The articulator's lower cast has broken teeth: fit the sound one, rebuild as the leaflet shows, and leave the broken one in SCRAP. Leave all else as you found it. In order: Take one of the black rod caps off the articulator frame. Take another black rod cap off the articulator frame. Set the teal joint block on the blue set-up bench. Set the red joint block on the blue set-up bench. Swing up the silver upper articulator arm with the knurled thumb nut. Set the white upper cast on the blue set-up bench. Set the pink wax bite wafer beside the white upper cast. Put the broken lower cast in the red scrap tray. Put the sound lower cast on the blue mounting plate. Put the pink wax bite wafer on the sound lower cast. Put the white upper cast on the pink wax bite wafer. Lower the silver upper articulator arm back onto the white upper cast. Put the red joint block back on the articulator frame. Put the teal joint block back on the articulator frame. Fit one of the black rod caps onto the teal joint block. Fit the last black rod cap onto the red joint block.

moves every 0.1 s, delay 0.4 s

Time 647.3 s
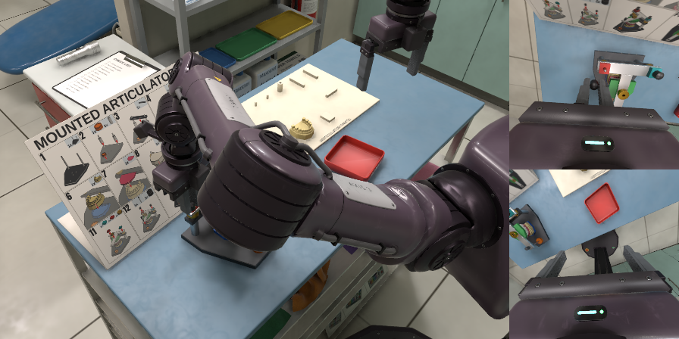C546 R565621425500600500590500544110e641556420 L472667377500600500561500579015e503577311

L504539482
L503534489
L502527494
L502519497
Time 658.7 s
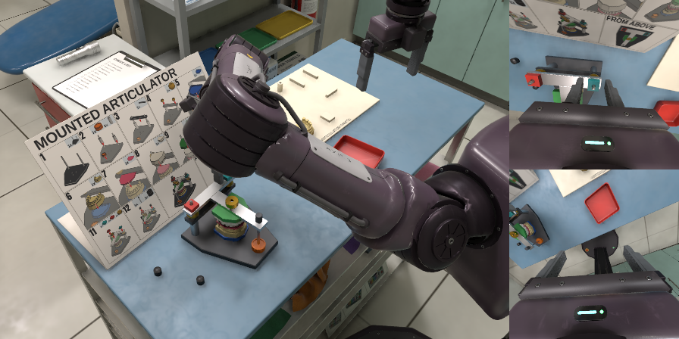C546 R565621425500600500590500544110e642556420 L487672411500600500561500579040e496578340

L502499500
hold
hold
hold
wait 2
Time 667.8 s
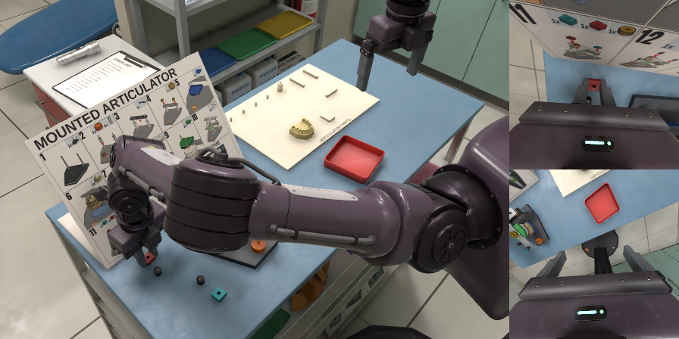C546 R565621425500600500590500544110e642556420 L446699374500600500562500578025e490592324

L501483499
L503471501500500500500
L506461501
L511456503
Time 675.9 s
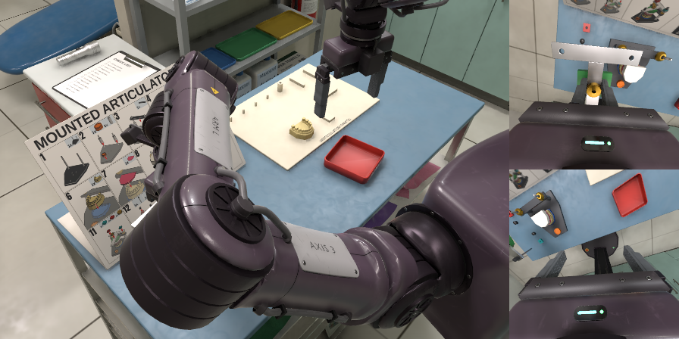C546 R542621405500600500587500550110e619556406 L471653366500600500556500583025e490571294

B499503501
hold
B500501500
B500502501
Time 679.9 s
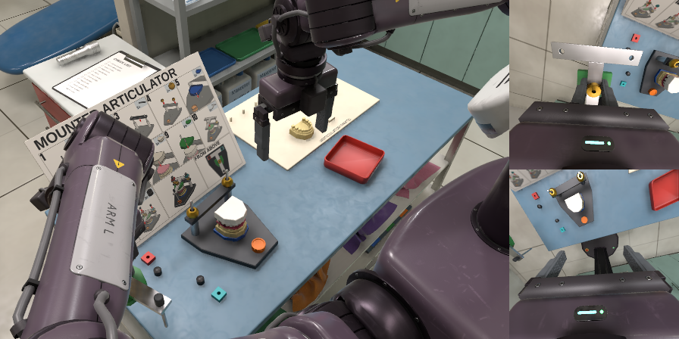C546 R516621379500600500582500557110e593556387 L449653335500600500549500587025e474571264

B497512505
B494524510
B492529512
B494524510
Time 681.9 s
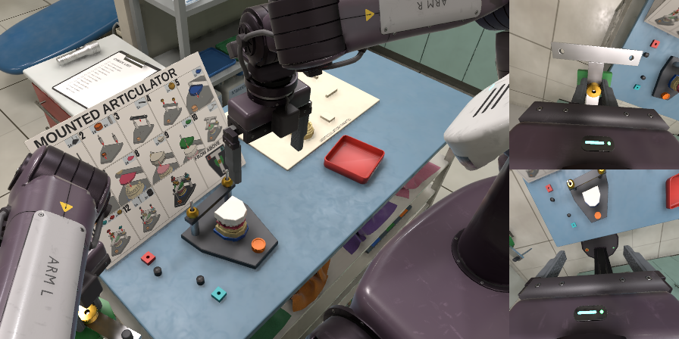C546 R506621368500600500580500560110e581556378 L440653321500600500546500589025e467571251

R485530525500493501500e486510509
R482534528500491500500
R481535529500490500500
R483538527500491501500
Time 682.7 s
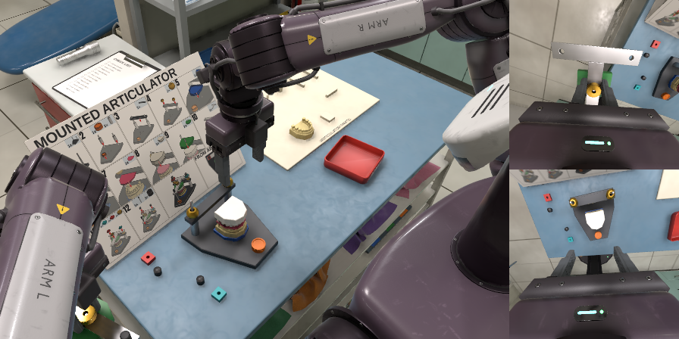C546 R494644385500600499567500574073e572565385 L440653320500600500546500589025e467571251

R499531503e490523514
R501522501e492520512
R502514500e494514508
R502506500e496508503
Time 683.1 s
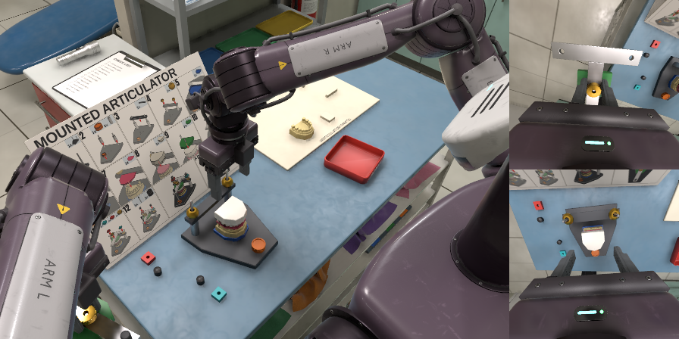C546 R490664392500600500561500579073e565574391 L440653321500600500546500589025e467571251

hold
hold
hold
R502500499
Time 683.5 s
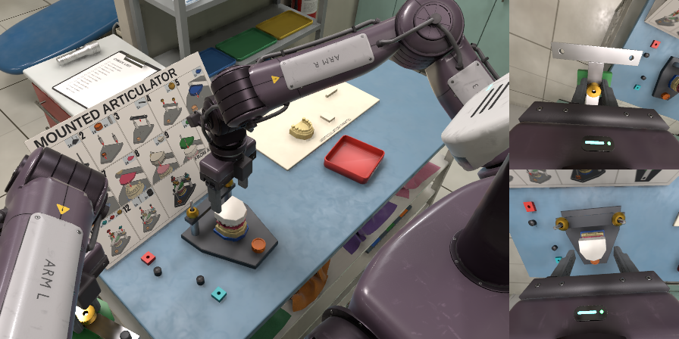C546 R490670392500600500561500579073e564580396 L440653321500600500546500589025e467571251

hold
R501502499
R501507498
R501512497501500499500
R501516498
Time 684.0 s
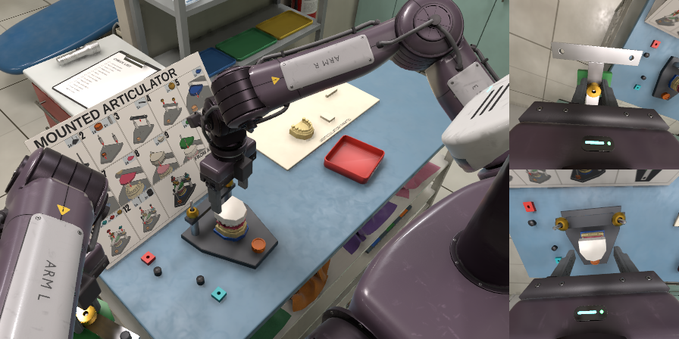C546 R490670392500600500561500579073e564580396 L440653320500600500546500589025e467571251

R501516499
R502513500
R503508500
R502504499
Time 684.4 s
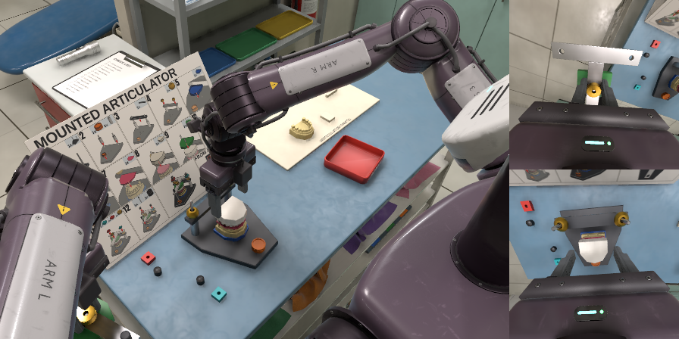C546 R489674391501600500561499579073e562583396 L440653321500600500546500589025e467571251

hold
hold
hold
hold
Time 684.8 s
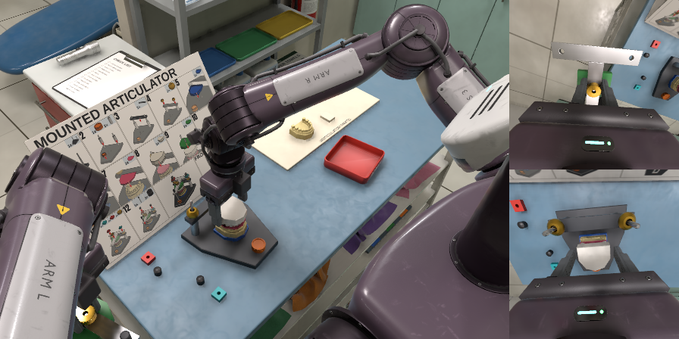C546 R489680391501600500561499579073e561585397 L440653321500600500546500589025e467571251

hold
hold
R503499500
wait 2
R502499499
hold
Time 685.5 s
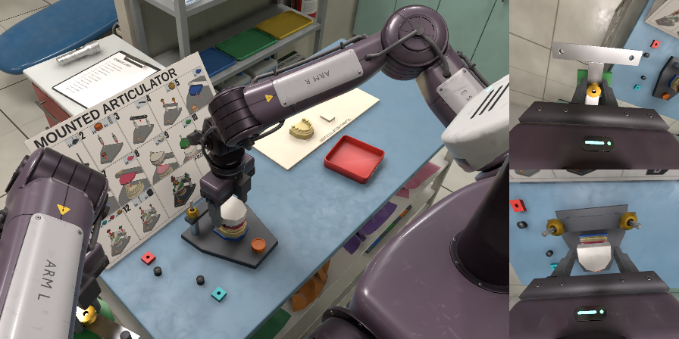C546 R489680391501600500561499579073e561585397 L440653321500600500546500589025e467571251

hold
R502499500500500501476
hold
hold
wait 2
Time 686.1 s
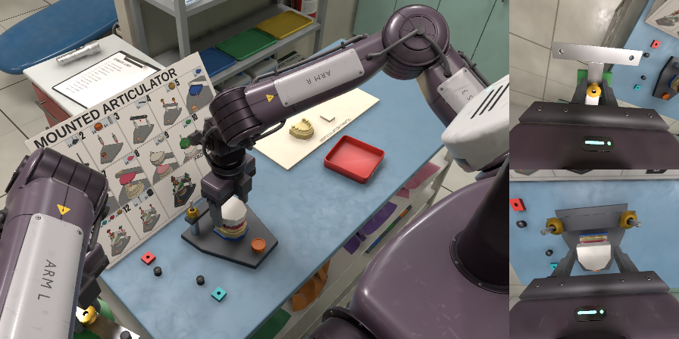C546 R490680391500600501561499579073e562585397 L440653320500600500546500589025e467571251

hold
R502495500
R502487500499500500500
R507482504
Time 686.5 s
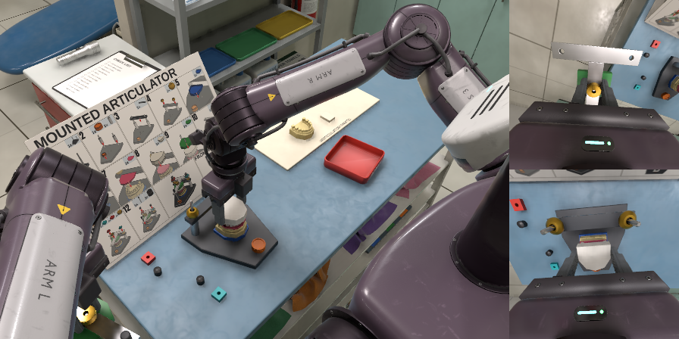C546 R490680391500600501561500579059e562585398 L440653320500600500546500589025e467571251

R517484510
R529492517e524491512
R537500523500501500500e531494517
R542509526e533500520
R542516526e532505520
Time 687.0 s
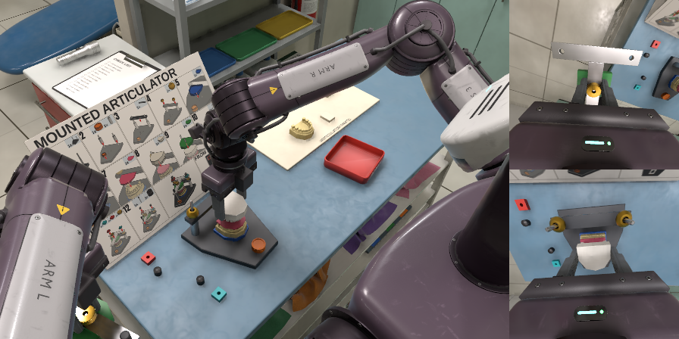C546 R491674392500600500561500579059e566582399 L440653320500600500546500589025e467571251

R538522524e528514521
R532527520500501500500e523521521
R524529515
R515528508
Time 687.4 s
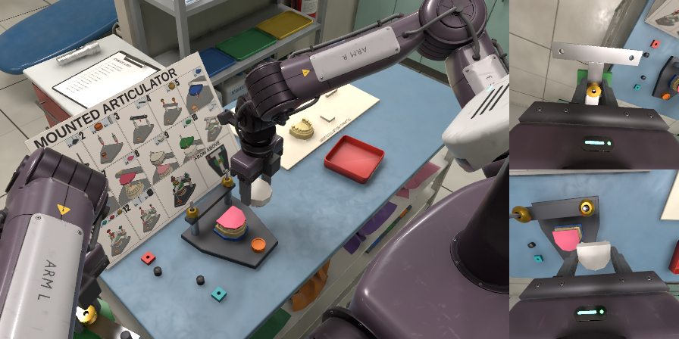C546 R508676402500600500562500578059e582581407 L440653321500600500546500589025e467571251

R508522503e500519508
R504515501e499518507
R502508500e498511504
R501503500
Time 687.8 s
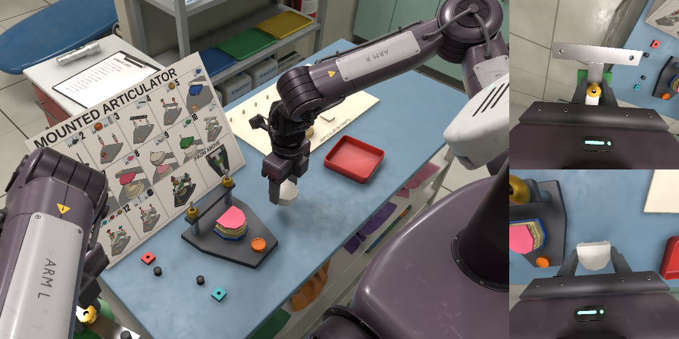C546 R520688410500600499563501578059e589589414 L440653321500600500546500589025e467571251

R501500500
hold
hold
R502500500500500500514
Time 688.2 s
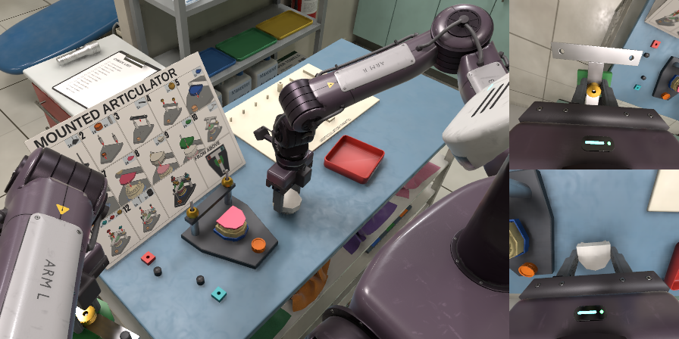C546 R521695411500600500563500578059e589594416 L440653321500600500546500589025e467570251

hold
hold
hold
R501500499
hold
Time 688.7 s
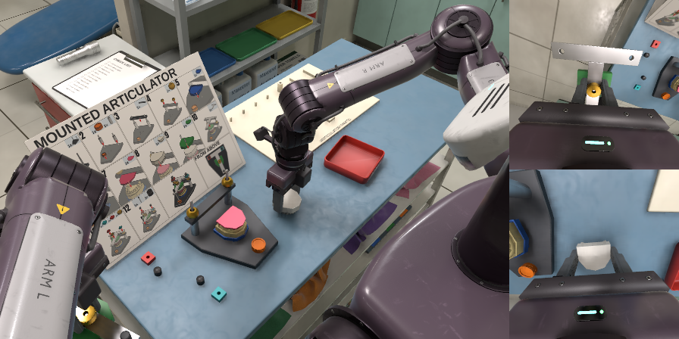C546 R521695411500600500563500578059e589594416 L440653320500600500546500589025e467571251

R501493499
R501482500
R495472496
R485467489
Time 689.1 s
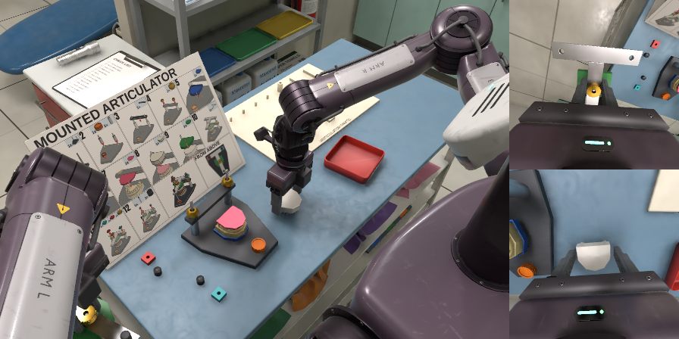C546 R521695411500600500563500578073e589594416 L440653321500600500546500589025e467571251

R474470481e475486485
R463477475500499500500e464489481
R458485472e458496480
R457492471e456501478
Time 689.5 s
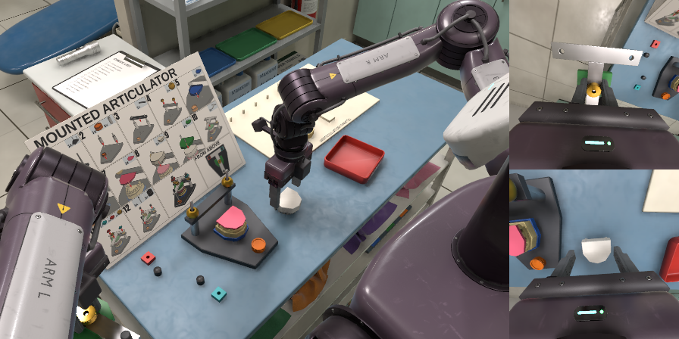C546 R518684409500600500563500578073e588590414 L440653321500600500546500589025e467571251

R463501474e460506479
R471509479500499500500e467510482
R481514486e476512488
R492516494e487511495
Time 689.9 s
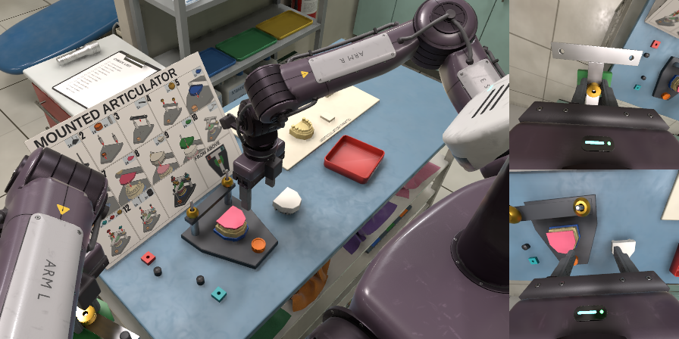C546 R499677397500600500562500579073e571587406 L440653320500600500546500589025e467571251

R500513499
R502507500
hold
hold
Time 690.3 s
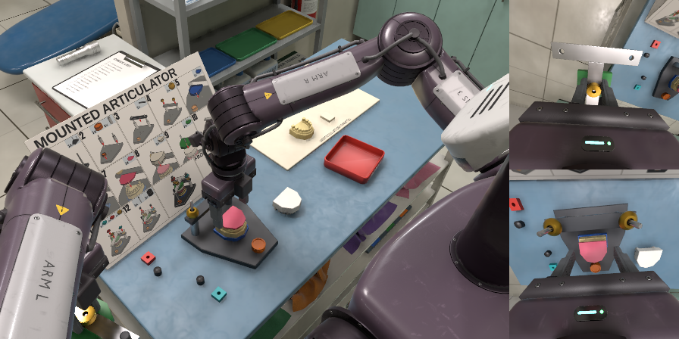C546 R489683391501600500561500579073e561591400 L440653320500600500546500589025e467571251

hold
R502499500500500500474
hold
hold
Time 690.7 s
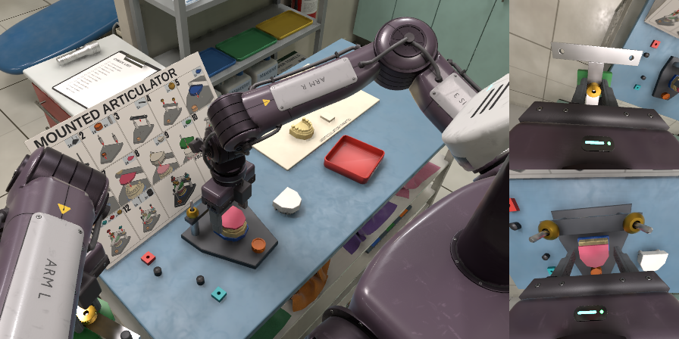C546 R489685391500600500561500579073e560592401 L440653321500600500546500589025e467571251

hold
hold
hold
R501496500
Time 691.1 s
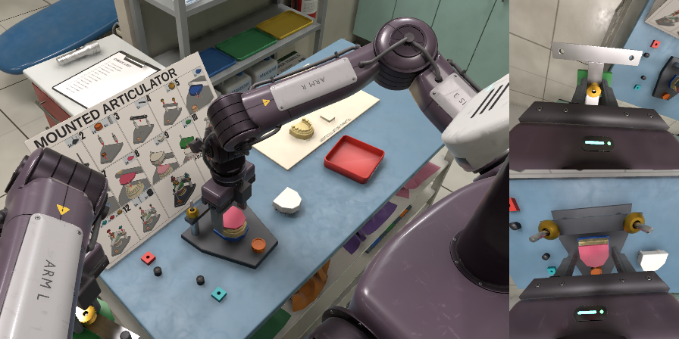C546 R490685391501600500561500579055e561592401 L440653321500600500546500589025e467571251

R502488500500500501490
R508483503
R517483510500501500500
R527487517
R536494523500501500500e531493517
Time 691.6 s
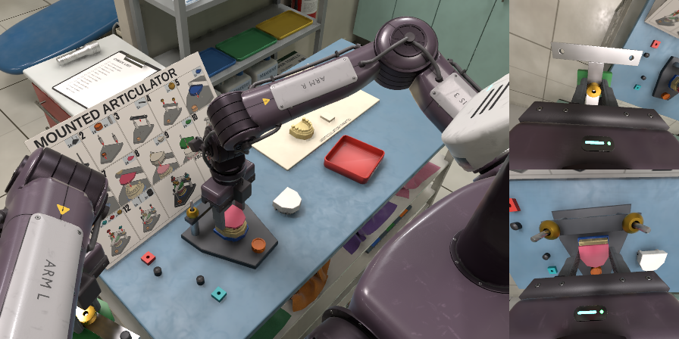C546 R489683391500600500561500579055e561591401 L440653321500600500546500589025e467571251

R540501525e534496518
R541506525500501500500e534501517
R538511524e531505515
R533516521500501500500e526508513
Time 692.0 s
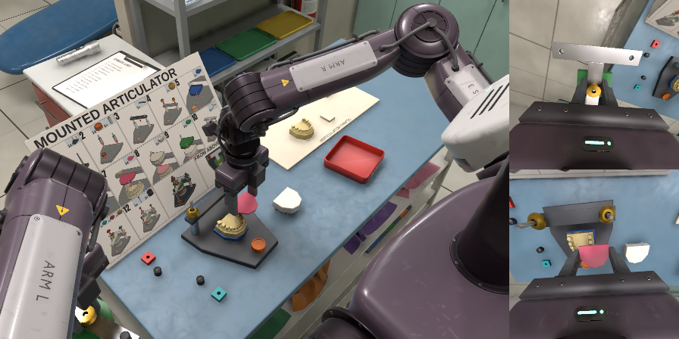C546 R500677398500600500562500578055e572587407 L440653320500600500546500589025e467571251

R525520516e517510510
R516522510e508511507
R509519504e501510504
R504514501
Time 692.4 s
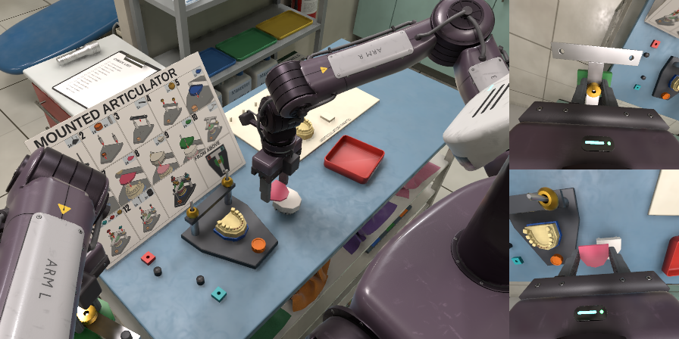C546 R516682408499600500563500577055e588589414 L440653321500600500546500589025e467571251

R501507500
hold
hold
hold
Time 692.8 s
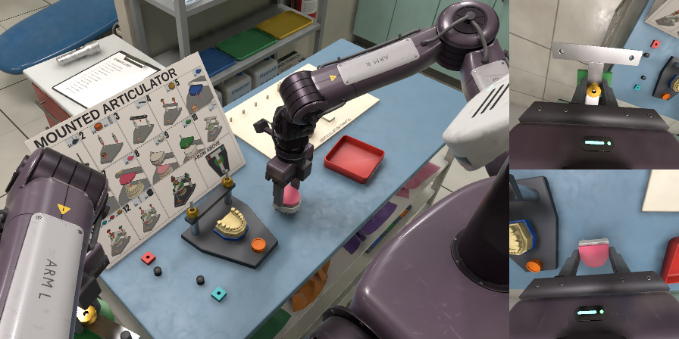C546 R521691411500600500564500577055e590593416 L440653321500600500546500589025e467571251

R502501500500501500518
hold
hold
hold
hold
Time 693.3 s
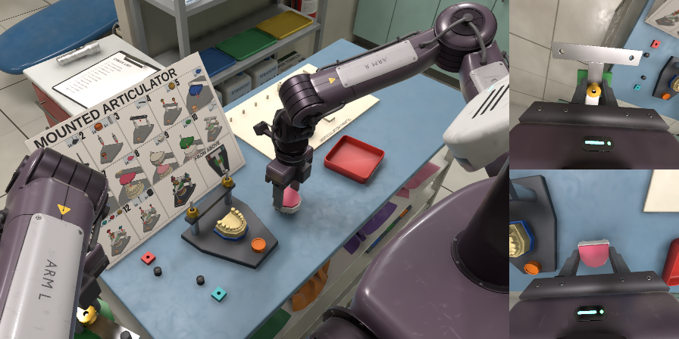C546 R521691411500600500564500577055e590593416 L440653320500600500546500589025e467571251

hold
R501497499
R499489497
R495482495500499500500
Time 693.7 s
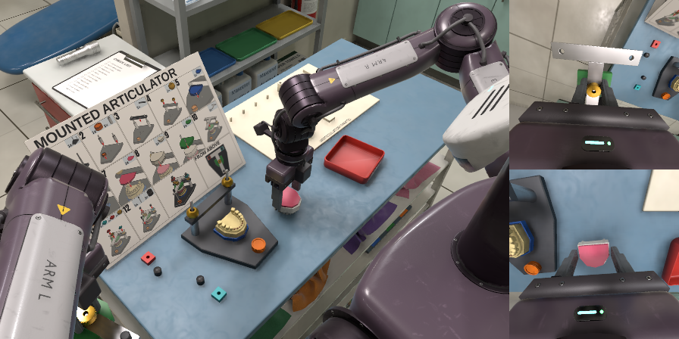C546 R521692411500600500564500577073e590593416 L440653321500600500546500589025e467571251

R485478489
R475478483
R467481478e467492485
R464486475500499500500e463493481
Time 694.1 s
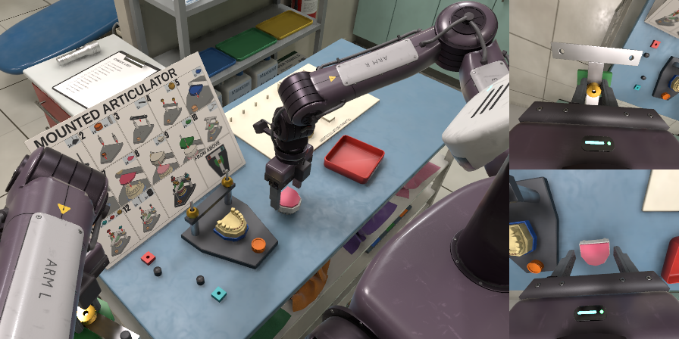C546 R519688410500600500564500577073e589592415 L440653321500600500546500589025e467571251

R463492474e462499480
R464497475499499500500e463504480
R470503479e468507482
R478509483500499501500e474509485
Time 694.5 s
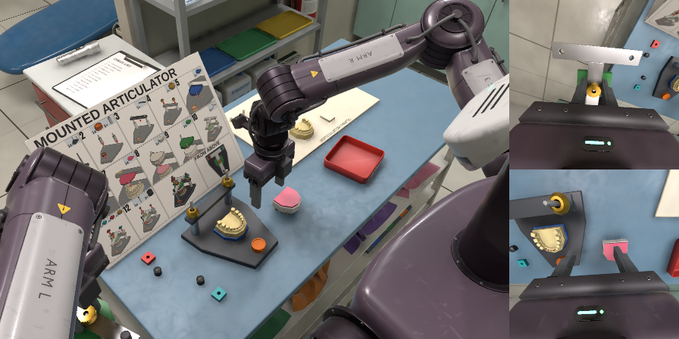C546 R505680401500600500563500578073e576588409 L440653321500600500546500589025e467571251

R488517490
R496522496
R500520500
R502515500
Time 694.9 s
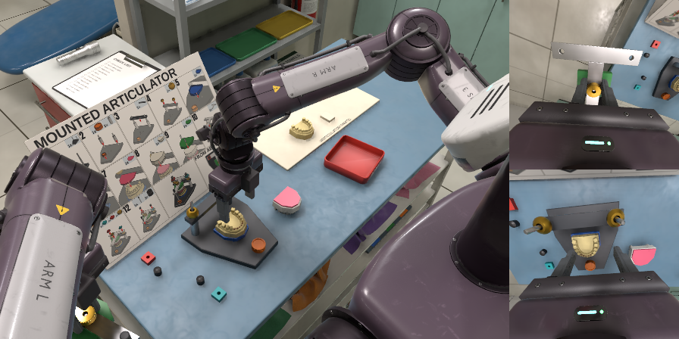C546 R491681392501600499562500579073e563590401 L440653320500600500546500589025e467571251

R502508499
R502503499
hold
hold
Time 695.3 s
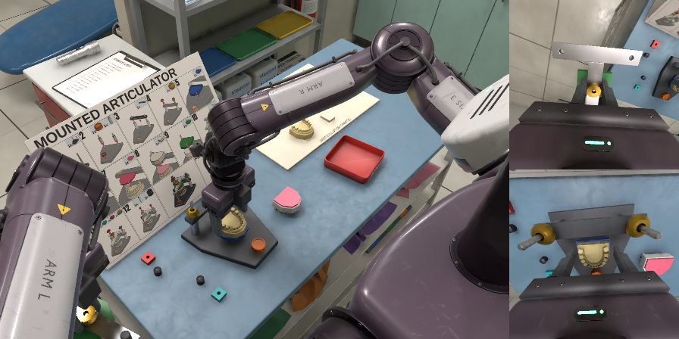C546 R489690391500600499562500579073e560595402 L440653321500600500546500589025e467571251

hold
R501499500500500500476
hold
hold
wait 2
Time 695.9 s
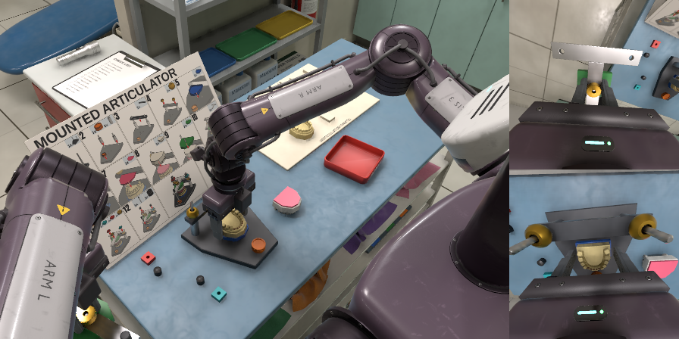C546 R489691391500600499562500579073e560596402 L440653321500600500546500589025e467571251

hold
R502494500
R502485500501500500500
R507477504
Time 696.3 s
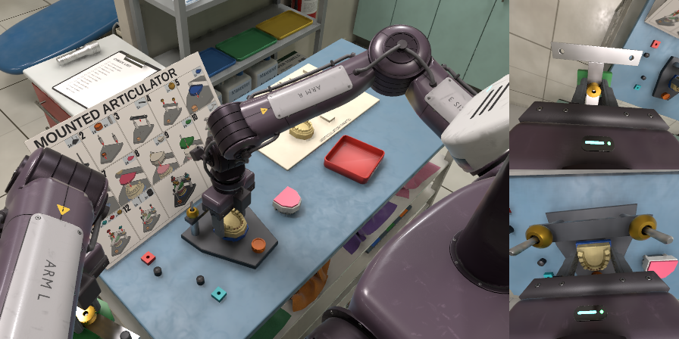C546 R489691391500600499562500579059e560596402 L440653320500600500546500589025e467571251

R516472510e515483504
R526473519e525482510
R536478527500499500500e533486515
R542485531e538490517
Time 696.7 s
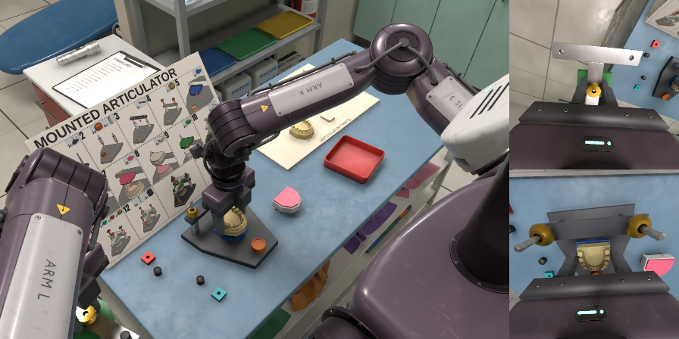C546 R489687391500600500562500579059e561593402 L440653321500600500546500589025e467571251

R543489532e540493515
R543492532e539495513
R543494532500499499500e539497511
R543496532e538499509
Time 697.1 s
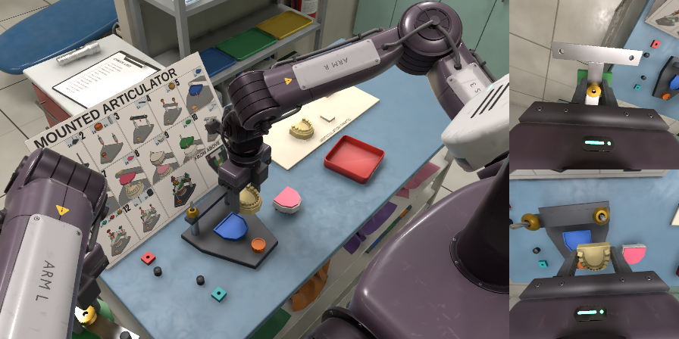C546 R502676401500600501561500579059e577586408 L440653320500600500546500589025e467571251

R544499532500499500500e538501506
R544500533500499500500e537503505
R543502533e534504503
R543504532500499500500
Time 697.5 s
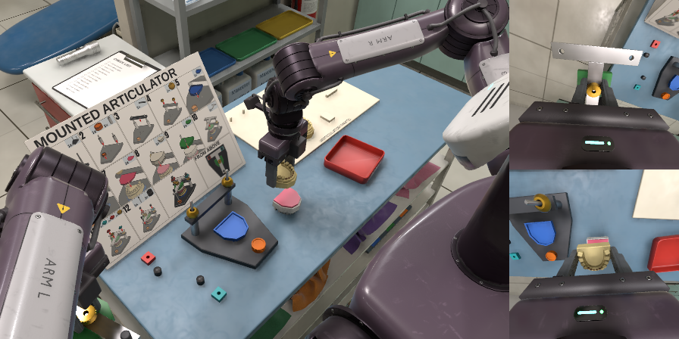C546 R521673415500600500560500580059e596584413 L440653321500600500546500589025e467571251

R543506532
R542508531
R541511530501499499500e523508499
R536514526e517507499
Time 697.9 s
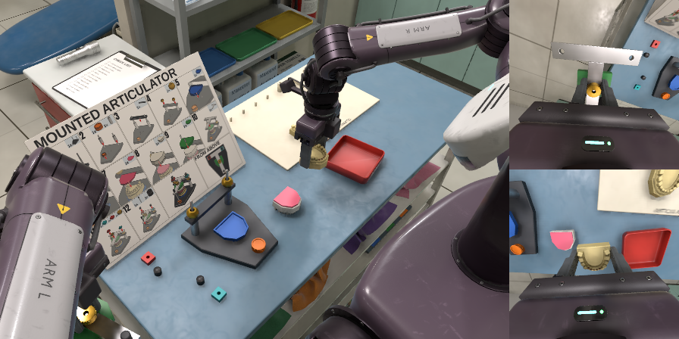C546 R540674429500600500559500581059e613586414 L440653321500600500546500589025e467571251

R527516521e512509501
R519517513500500500500e506509502
R510514507
R504509502
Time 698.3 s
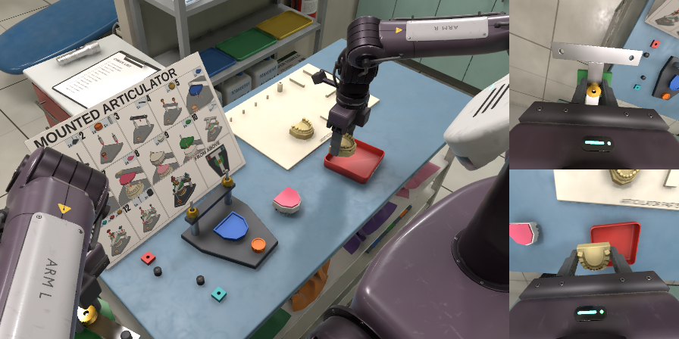C546 R558679443500600500558500582059e625591414 L440653321500600500546500589025e467571251

hold
hold
hold
hold
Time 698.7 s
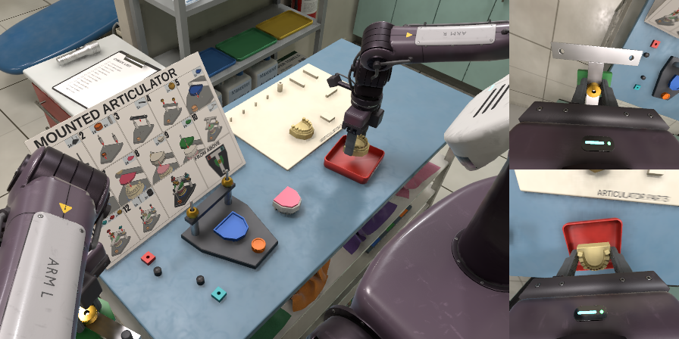C546 R565686448500600500558500582059e627594414 L440653321500600500546500589025e467571251

hold
hold
R500499499
hold
R500499499
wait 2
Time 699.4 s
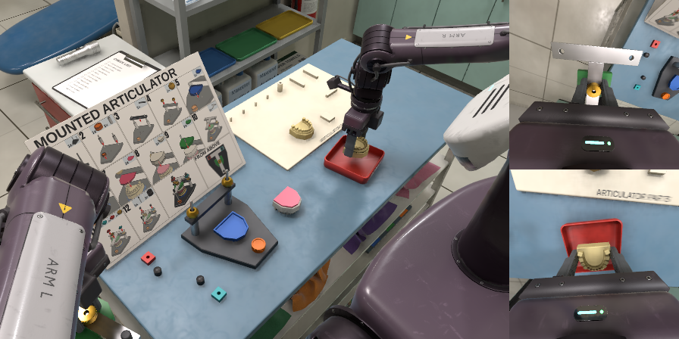C546 R565687448500600500558500582059e627594414 L440653321500600500546500589025e467571251

R500505499
R500512499e498511505
R500517499e498515506
R501518499
R501514499
R501509499
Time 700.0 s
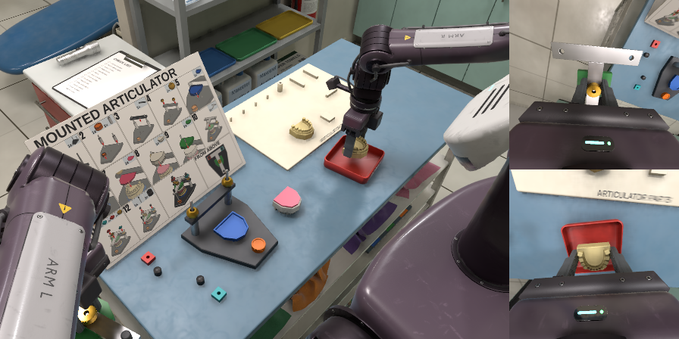C546 R565688448500600500558500582059e627596415 L440653321500600500546500589025e467571251

hold
hold
hold
R501500499500500500514
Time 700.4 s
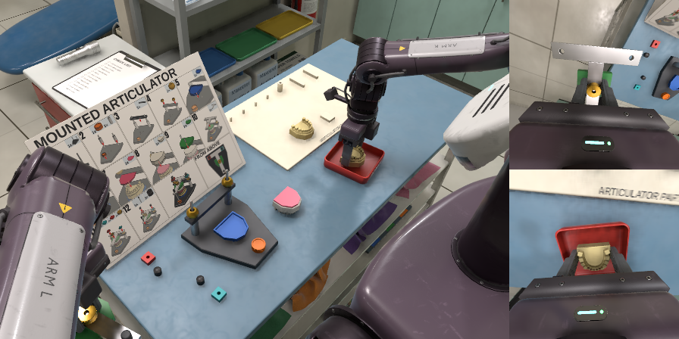C546 R564696448500600500558500582059e626600417 L440653321500600500546500589025e467571251

hold
hold
hold
hold
hold
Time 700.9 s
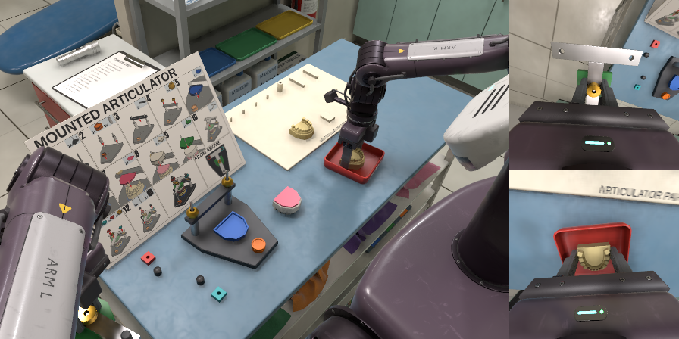C546 R565696448500600500558500582065e626600417 L440653321500600500546500589025e467571251

R501493499
R501484499
R499475501
R496469504
R488470510500502500500
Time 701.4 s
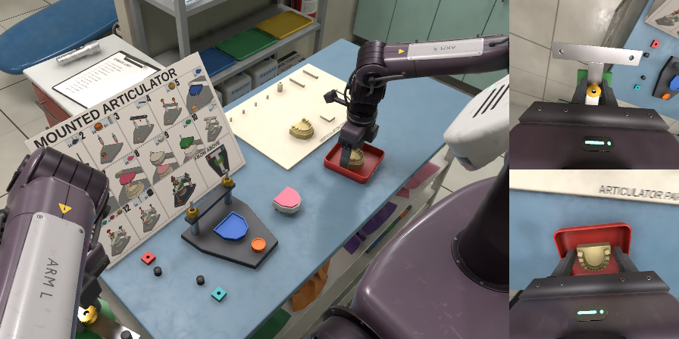C546 R565695448500600500558500582073e627599417 L440653321500600500546500589025e467571251

R477476519500504500500
R468483526500505500500
R464491530500505500500
R464498531500505500500
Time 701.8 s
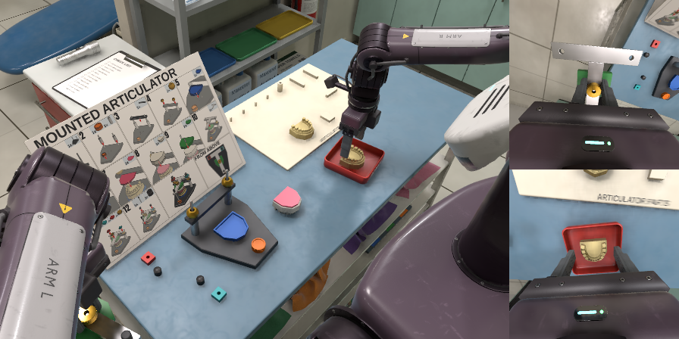C546 R562683451500600500559500581073e625595416 L440653321500600500546500589025e467571251

R466503529500505500500
R472507525501504501500
R478511520501504501500
R486513513501503500500
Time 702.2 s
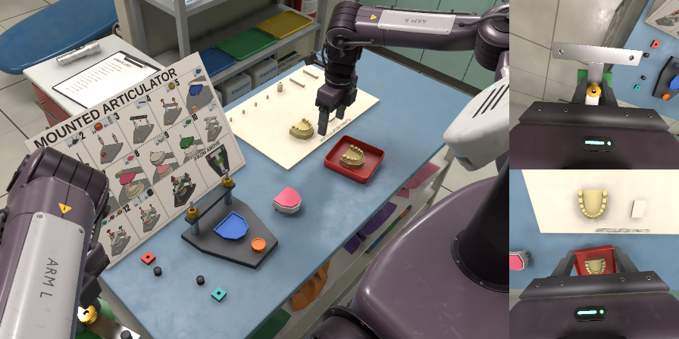C546 R547679464500600499565500576073e604595418 L440653321500600500546500589025e467571251

R493512507
R499508503
R501504500
hold
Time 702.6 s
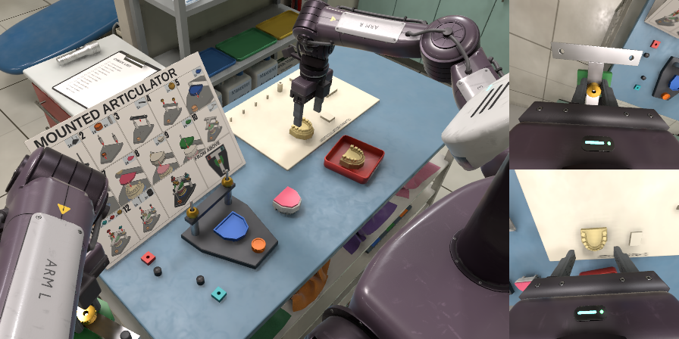C546 R536684473500600499569500572073e585601417 L440653321500600500546500589025e467571251

hold
R502499499
hold
hold
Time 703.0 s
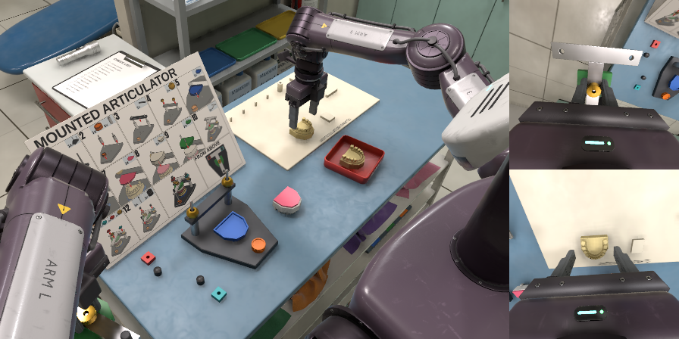C546 R535686474500600500569500572073e583603417 L440653321500600500546500589025e467571251

R503499499e498499499
Re498498499
hold
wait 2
R501505499500502500500
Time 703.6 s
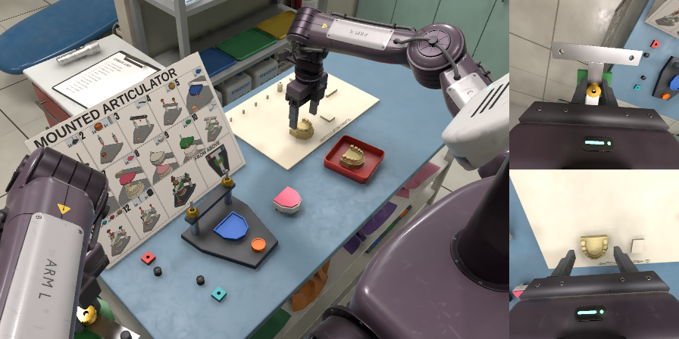C546 R535686474500600500569500572073e584602417 L440653321500600500546500589025e467571251

R500511500500504500500
R500516500
R501518500
R502514499
